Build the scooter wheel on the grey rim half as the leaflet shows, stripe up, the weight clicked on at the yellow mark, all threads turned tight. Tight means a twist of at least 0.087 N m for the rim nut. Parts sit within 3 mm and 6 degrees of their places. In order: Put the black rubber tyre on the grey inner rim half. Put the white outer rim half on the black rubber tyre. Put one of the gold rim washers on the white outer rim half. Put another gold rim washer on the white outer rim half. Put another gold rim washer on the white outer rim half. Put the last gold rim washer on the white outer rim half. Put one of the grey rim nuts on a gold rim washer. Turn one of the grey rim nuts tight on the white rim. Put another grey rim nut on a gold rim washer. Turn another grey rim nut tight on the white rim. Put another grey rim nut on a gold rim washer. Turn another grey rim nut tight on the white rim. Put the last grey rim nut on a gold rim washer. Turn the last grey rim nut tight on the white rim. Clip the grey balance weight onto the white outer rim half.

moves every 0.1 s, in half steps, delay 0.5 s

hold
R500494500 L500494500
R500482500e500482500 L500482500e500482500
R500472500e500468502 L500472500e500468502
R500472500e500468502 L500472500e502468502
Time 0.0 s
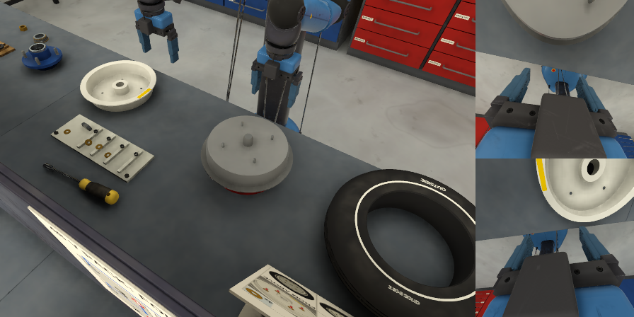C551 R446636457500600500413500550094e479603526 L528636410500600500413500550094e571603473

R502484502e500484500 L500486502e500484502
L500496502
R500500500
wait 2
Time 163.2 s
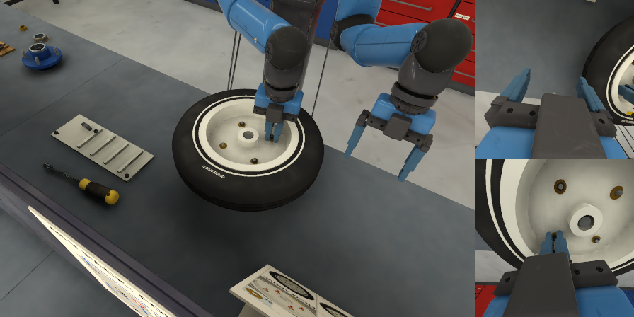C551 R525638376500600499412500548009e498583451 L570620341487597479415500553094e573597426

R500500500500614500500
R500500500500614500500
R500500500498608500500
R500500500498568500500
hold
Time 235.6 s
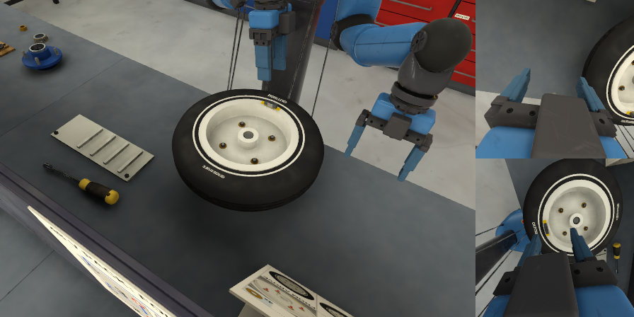C551 R523604392511596473446483418060e492592469 L570620341487597479415500553094e573597426

done
